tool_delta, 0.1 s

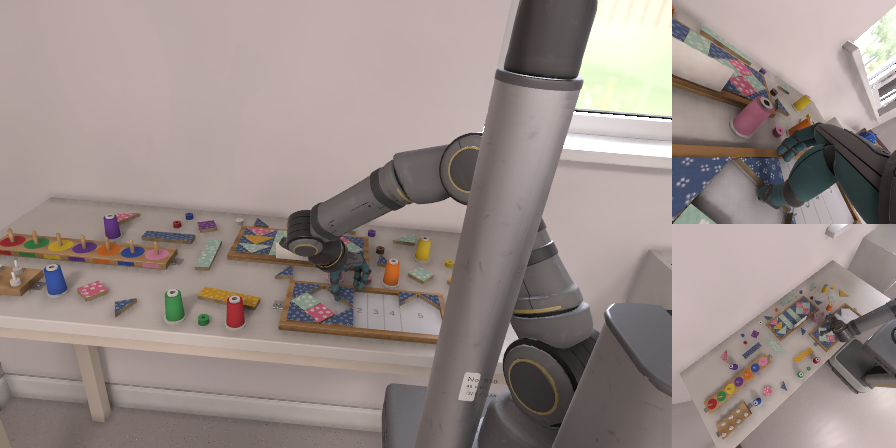R 63 544 771, 9 99 8, 75 -11 65, 43, tips 13 11 105, 20 67 106, 6 67 105. Base. Camera 567, 3 46 89, 100 -7 0

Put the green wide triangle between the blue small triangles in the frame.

R500500496500500500501t500499500i500500500m500500500 B500500500
